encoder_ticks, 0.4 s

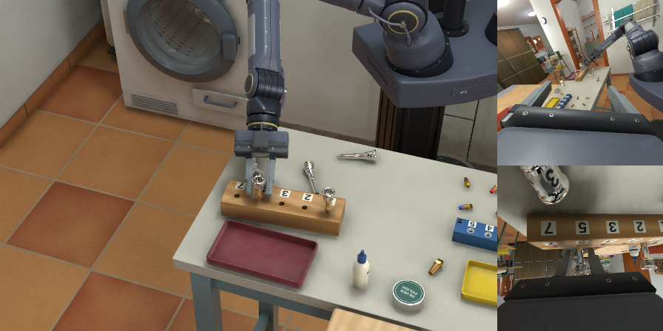R joints -60 -56 -103 102 77 -9 28, 355 -671 63, 76 -35 -55, 42 91 0, 30. L joints 19 35 14 88 53 89 35, 469 92 286, -18 -98 -7, -89 20 -40, 110. Torso joints 514. Camera 1511 -1075 1252, -70 23 -68, 34 94 -3
1367,1410,879,3204,2923,1945,2366,30,2269,2449,2209,3049,2651,3057,2449,110,514

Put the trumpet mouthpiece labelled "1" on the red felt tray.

1367,1410,879,3205,2924,1945,2366,0,2269,2449,2209,3049,2651,3057,2449,110,514
